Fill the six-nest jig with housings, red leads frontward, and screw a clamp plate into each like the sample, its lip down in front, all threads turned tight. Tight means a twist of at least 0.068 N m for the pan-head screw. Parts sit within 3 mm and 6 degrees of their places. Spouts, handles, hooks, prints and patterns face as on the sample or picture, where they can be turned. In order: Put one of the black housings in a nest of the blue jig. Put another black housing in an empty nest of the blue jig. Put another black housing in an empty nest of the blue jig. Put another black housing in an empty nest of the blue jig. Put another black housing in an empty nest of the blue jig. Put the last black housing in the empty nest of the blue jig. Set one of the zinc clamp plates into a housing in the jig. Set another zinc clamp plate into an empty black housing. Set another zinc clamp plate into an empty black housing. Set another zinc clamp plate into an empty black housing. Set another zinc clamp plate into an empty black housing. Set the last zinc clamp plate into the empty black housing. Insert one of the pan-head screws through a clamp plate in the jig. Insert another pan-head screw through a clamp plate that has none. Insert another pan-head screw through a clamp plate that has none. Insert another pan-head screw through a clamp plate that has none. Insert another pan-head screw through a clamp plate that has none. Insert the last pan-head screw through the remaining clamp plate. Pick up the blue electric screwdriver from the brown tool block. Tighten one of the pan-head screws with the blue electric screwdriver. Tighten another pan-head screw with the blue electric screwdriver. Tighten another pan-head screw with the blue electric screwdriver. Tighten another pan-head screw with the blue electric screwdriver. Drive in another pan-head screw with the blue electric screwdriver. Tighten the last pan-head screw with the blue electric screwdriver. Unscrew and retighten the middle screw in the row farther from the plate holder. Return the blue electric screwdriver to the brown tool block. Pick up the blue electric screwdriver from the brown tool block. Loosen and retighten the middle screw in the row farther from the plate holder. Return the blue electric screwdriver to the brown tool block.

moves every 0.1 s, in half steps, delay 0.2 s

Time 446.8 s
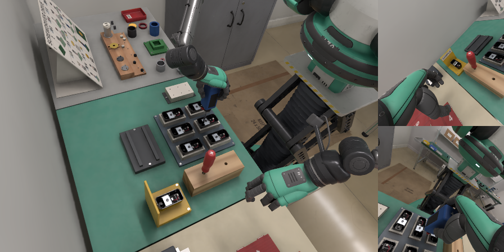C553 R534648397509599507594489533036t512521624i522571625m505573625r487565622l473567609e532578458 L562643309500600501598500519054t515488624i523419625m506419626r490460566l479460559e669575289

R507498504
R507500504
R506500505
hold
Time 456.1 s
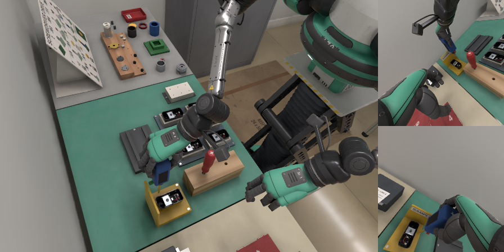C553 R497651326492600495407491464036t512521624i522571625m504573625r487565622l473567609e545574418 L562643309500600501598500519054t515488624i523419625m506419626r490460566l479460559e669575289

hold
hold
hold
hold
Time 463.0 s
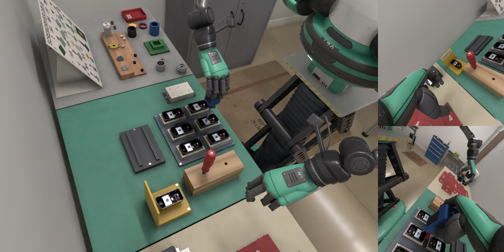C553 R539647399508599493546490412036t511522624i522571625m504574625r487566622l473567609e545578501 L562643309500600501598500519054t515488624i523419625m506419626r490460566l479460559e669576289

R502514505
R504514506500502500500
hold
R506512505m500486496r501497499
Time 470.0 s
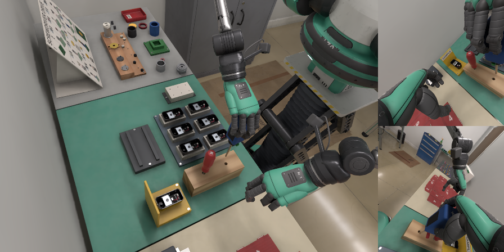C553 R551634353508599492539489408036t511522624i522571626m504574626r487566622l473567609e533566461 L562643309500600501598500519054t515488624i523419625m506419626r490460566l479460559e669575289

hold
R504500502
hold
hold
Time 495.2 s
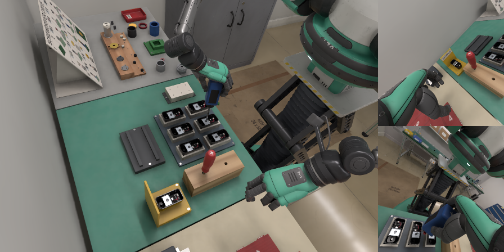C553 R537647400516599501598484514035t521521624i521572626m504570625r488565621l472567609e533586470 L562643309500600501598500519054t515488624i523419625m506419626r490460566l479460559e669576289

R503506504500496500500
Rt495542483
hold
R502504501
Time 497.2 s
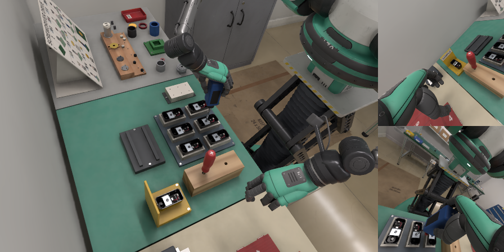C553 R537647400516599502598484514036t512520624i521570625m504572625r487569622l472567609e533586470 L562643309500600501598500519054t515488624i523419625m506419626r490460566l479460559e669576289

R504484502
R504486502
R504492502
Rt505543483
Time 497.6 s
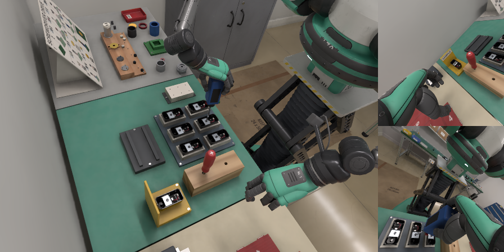C553 R537644400516599501598484512036t512520624i521570625m504572625r487569622l472567609e533585471 L562643309500600501598500519054t515488624i523419625m506419626r490460566l479460559e669576289

hold
hold
R503500504
R502502505
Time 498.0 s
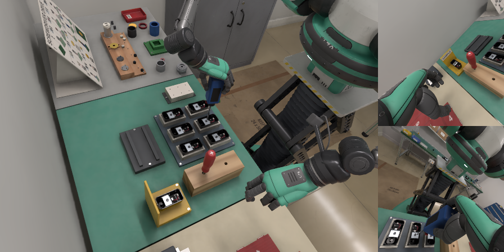C553 R537644400516599501598484512036t513520624i521570625m504571625r487569622l472567609e533585471 L562643309500600501598500519054t515488624i523419625m506419626r490460566l479460560e669576289

R502506505
R503510504
R504514502
R504514502t505543483
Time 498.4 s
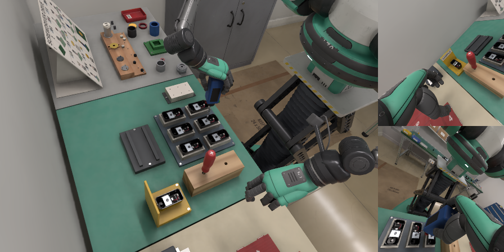C553 R537645400516599501598484512036t513520624i521570625m504571625r487569622l472567609e533585471 L562643309500600501598500519054t515488624i523419625m506419626r490460566l479460560e669576289

R504512502
R503510504
hold
R503508504
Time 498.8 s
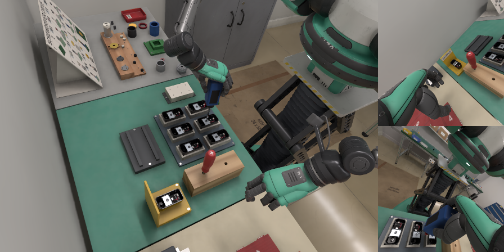C553 R537647400516599501598484512036t514520624i521570625m504571625r487568622l472567609e533586471 L562643309500600501598500519054t515488624i523419625m506419626r490460566l479460559e669576289

R503506504
hold
hold
R503506504500498500500
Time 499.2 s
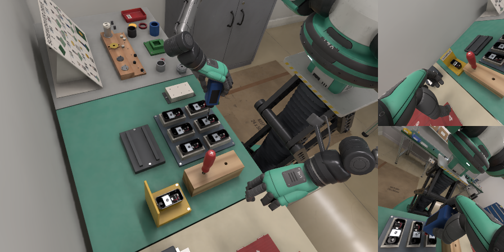C553 R537647400516599501598484512036t515520624i521570625m504571625r488568622l472567609e533586471 L562643309500600501598500519054t515488624i523419625m506419626r490460566l479460559e669576289

hold
R504504502
hold
R503506504500498500500t505543483m500487496
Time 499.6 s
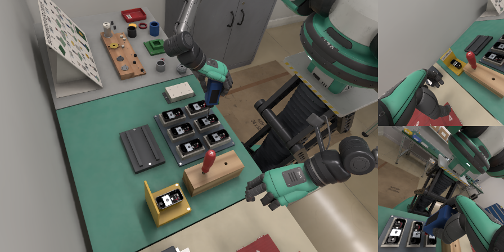C553 R537647400516599501598484513036t515520624i521570625m504571625r488568622l472567609e533586471 L562643309500600501598500519054t515488624i523419625m506419626r490460566l479460560e669576289

hold
hold
hold
R504506500502498501500
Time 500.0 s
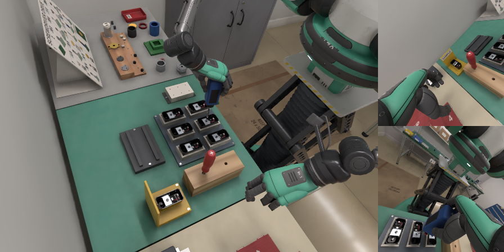C553 R537647400516599501598484514036t516520624i521571625m504571625r488567622l472567609e533586471 L562643309500600501598500519054t515488624i523419625m506419626r490460566l479460560e669576289

hold
hold
hold
hold
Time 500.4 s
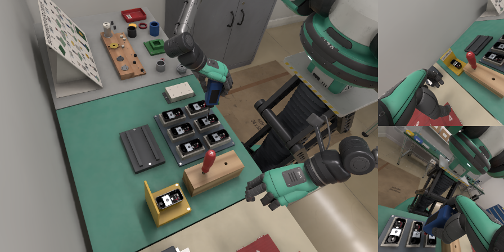C553 R537646400515599502598485515036t516520624i521571625m504571625r488567621l472567609e533586470 L562643309500600501598500519054t515488624i523419625m506419626r490460566l479460560e669576289

R505504504500498500500
hold
R503506504
hold
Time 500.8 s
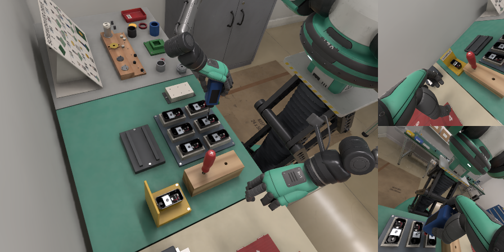C553 R537646400515599502598485515036t516520624i521571625m504571625r488567621l472567609e533586470 L562643309500600501598500519054t515488624i523419625m506419626r490460566l479460560e669576289

Rt502543483
hold
hold
hold
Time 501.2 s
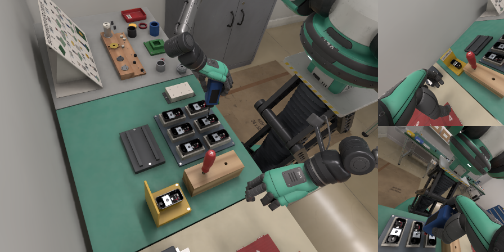C553 R537646400515599502598485516036t516520624i521571625m504571625r488567621l472567609e533586470 L562643309500600501598500519054t515488624i523419625m506419626r490460566l479460560e669576289

R503502504500504500500
R505498504500508500500
R505494503500508500500
R504490502
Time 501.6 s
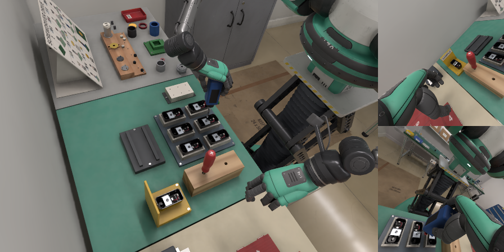C553 R537646400515599501598485514036t516520624i521571625m504571625r488567621l472567609e533586471 L562643309500600501598500519054t515488624i523419625m506419626r490460566l479460559e669576289

R504486502500502500500
R504486502
R504490502
Rt501543483
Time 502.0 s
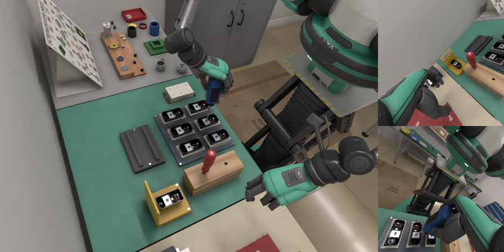C553 R537644400515599501598485510036t516520624i521571625m504571625r488567622l472567609e533586472 L562643309500600501598500519054t515488624i523419625m506419626r490460566l479460560e669576289

hold
hold
Lt500501500i500498500
Lt500506501i498492502m499511495
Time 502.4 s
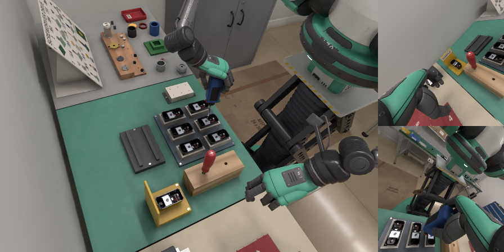C553 R537644400516599501598484511036t515520624i521570625m504571625r488567622l472567609e533585472 L562643309500600501598500519054t515488624i523419625m506419626r490460566l479460559e669576289

Lt500514501i495484501m499527481
Lt500520499i494481499m500534462
Lt500518498i494484497m501526459
hold
hold
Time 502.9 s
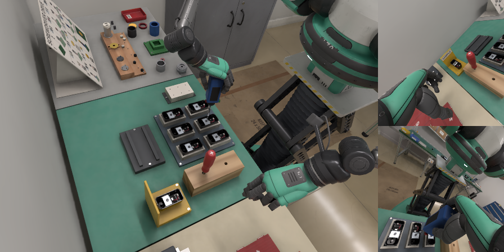C553 R537644400516599501598484511036t515520624i521570625m504571625r488567622l472567609e533585472 L562643309500600501598500519061t515501625i519404626m505445606r490460566l479460560e669576289

Lm500501494
Lm500499495
R503492504 L505504507t500495501i499505501
R503482504 L507506517500502500500t500490501i499511501
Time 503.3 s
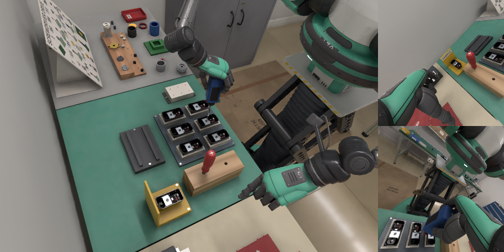C553 R537644400516599501598484511036t515520624i521570625m504571625r488567622l472567609e533585472 L562643309500600501598500519071t515512623i516394624m506457578r490460566l479460559e669576289

R495476511500502500500 L508514535499508502500t500488501i499511501
R484474528500504500500 L510522556499512502500t500487500i500512500
R469476550500504500500 L512532579497514501500t500488500i500513500
R455482569500506500500e505490522 L512538595496518503500t500488500i500513500
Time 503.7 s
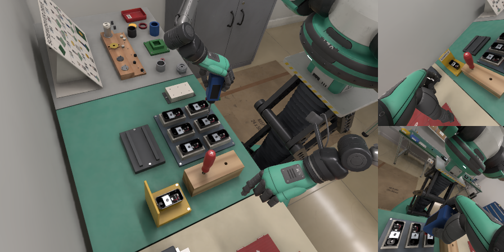C553 R537641401516599501598484510036t515520624i521570625m504571625r488567622l472567609e533584473 L562644312499600501599501516058t515503624i515404625m506456574r490460566l479460560e669576289

R447486581502508501500e508488529 L510540603498520504500t500486500i500513500
R442488587502508501500e509492527 L506542605499520502500t500488500i500513500
R441488589502508501500e506496519 L503542604499520502500t500490500i500512500
R441488589502508501500e506498514 L498544604499522502500t500492500i500512500
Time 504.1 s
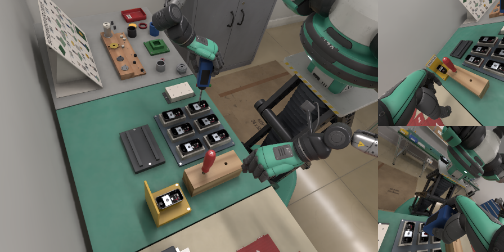C553 R527636414516599500599484506036t515520624i521570625m504571625r488567622l472567609e536582483 L563651331498600500600502504035t515488624i515420625m506456574r490460566l479460560e660577288

R442486587502508501500e504496506 L492544603499522502500t500491500i501511500
R443488586502508501500e501496498 L484544601499522502500t500490500i500505500
R449490577502508501500e496492489 L477542598499522502500t500491500i500505500
R459492565502506501500e490482480 L469542596499522502500t500498499i500504499e392528548
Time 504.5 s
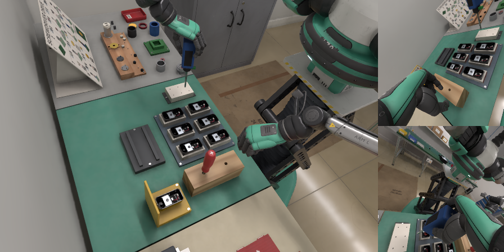C553 R514634433515599500599485499036t515520624i521570625m504571625r488567622l472567609e539580491 L562660354497600500599503488016t515476625i515434625m506456574r490460566l479460560e640581289

R473498542e486484473 L460542592499520502500t501494498i502510498m500500498r500499498l500500498e399528556
R489508523501502503500e486496469 L451540587501520503500t500499500i500501500m500501500r500499500l500501500e408528562
R499512511e485504471 L445540585501520503500t500493499i500504499m500500499r500500499l500500499e413522569
R504508506 L442540583499520502500t500502501i499496501m500500501r500500501l500500501
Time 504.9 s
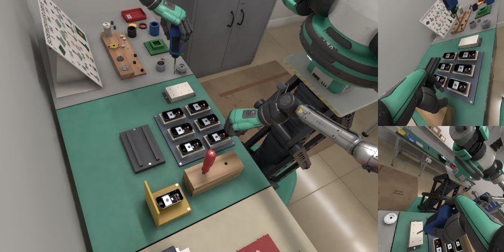C553 R504633446515599500599485495036t515520624i521570625m504571625r488567622l472567609e540577493 L554669374496600499596504472006t515469624i516441624m506456574r490460566l479460559e618587298

L448538575500518500500t500499500i500501500
L458532559502516501500t501495498i501506498m500500499r500500499l500500499
L471528537501510503500t500501501i500498501m500500501r500500501l500500501
L488526516
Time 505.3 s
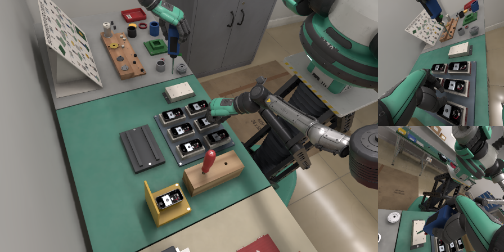C553 R503635448515599500599485494036t515520624i521570625m504571625r488567622l472567609e540577494 L542677392496600500591504459003t515466624i516441625m506456574r490460566l479461559e601592313

L498520504r500500501l500500501
L503512499500500500500
hold
hold
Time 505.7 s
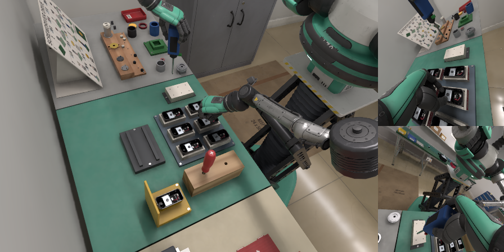C553 R503635448515599500599485494036t515520624i521570625m504571625r488567622l472567609e540577494 L538683398495600501589505455004t515467625i516440626m506456574r490460566l479461560e598597318

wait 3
R506498501 L504502500
L504504500
R506498501t501543483i500477493m500488496r500494498
L504502500
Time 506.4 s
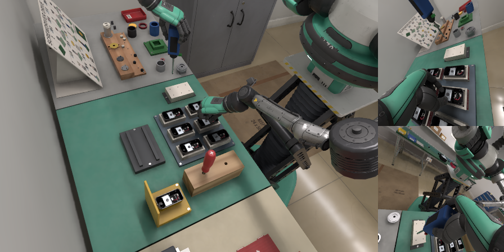C553 R503635447515599500599485494036t515520624i521570625m504571625r488567622l472567609e540577494 L537683397495600501589505455005t515467625i516440626m506456575r490460566l478461560e598597318

hold
hold
hold
hold
